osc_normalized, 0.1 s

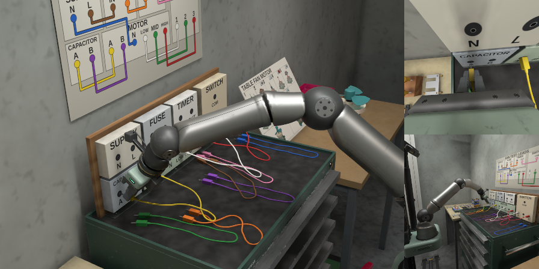R 759 244 1036, 58 0 -81, 0 -100 0, 12. Camera -7 1069 1732, 49 -76 -43, -85 -53 -3

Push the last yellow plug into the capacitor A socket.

[0.033, 0.002, 0.001, 0.000, 0.000, 0.000, 1.00]
